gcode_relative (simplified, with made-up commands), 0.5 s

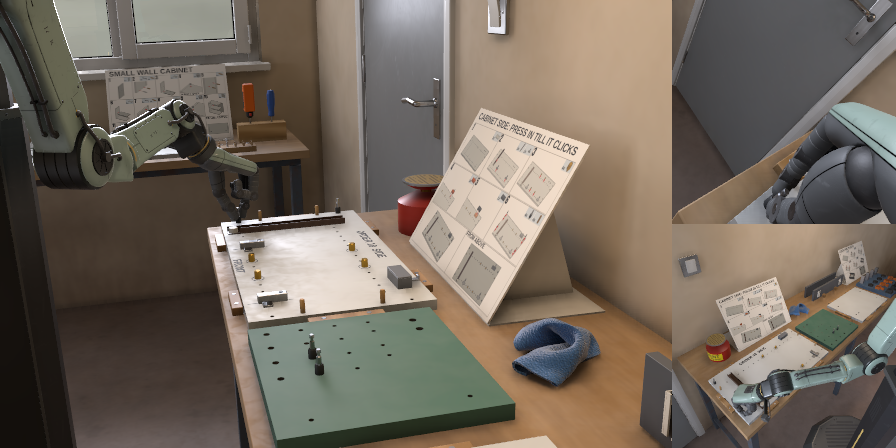R -49 583 21, 2 8 -100, 32 94 8, 0, tips 20 47 148, 22 68 150, 8 53 78, -13 51 69. Base. Camera 1021 -616 457, -54 79 -28, 83 55 -4

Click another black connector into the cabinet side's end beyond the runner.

G91 G1 X-1.0 Y1.3 Z8.8 A0.0 B0.0 C0.0 S0.2
M100 (thumb) 0.6 1.5 -0.5
M100 (ring) 0.0 0.1 -0.7
